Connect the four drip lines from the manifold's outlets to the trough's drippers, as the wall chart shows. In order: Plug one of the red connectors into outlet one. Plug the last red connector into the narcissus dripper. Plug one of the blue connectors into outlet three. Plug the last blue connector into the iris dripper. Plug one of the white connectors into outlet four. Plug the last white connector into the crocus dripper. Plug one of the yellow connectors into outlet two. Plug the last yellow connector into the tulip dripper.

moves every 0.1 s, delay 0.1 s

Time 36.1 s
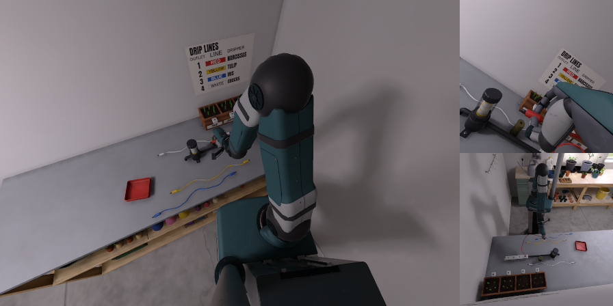C558 R484662371477593529468465588002t518534606i518557608m507546562e521540307

R539501518513494478500
R540501516512494478500
R541501515511495478500
R541501513511495477500
R541501511510495477500
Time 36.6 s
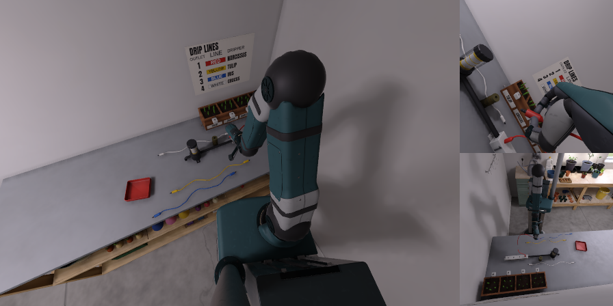C558 R506662380511586549443465574002t518534606i518557608m507546562e527540311

R539501512509496478500
R537502515507497479500
R531502524506498482500
R523502533505499486500
R515502544503499490500
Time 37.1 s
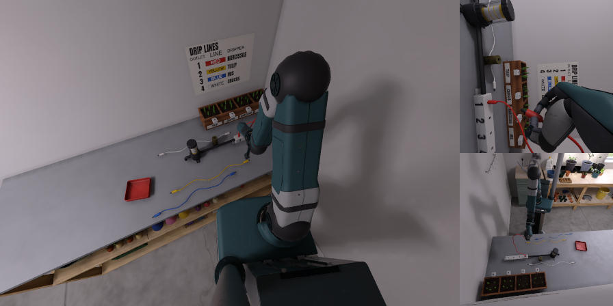C558 R525662391537569562428479566002t518534606i518557608m507546562e532543317

R509502553501500493500
R505501557501500495500
R504501558501500496500
R504501558501500497500
R504501557501500497500
